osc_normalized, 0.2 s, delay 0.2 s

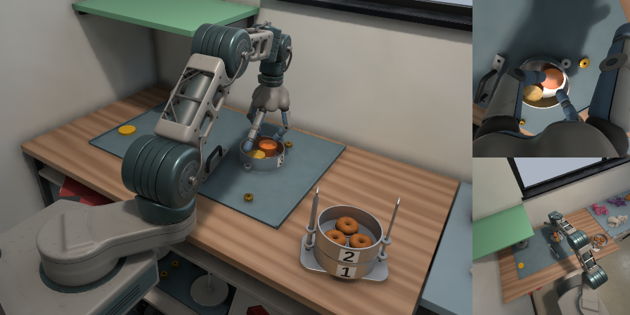R 687 -39 81, 0 0 -100, 4 -100 0, 34, tips 0 -27 158, 124 0 138, 0 26 158, -124 0 138. Base. Camera -223 -524 667, 70 46 -55, 56 -83 2

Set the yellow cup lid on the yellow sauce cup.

[-0.106, 0.181, 0.031, -0.002, -0.080, 0.111, 0.19, 0.000, 0.000, 0.000, 0.000, 0.000, 0.000, 0.000, 0.006, 0.001, 0.000, 0.000, 0.000, 0.000, 0.000, 0.000]
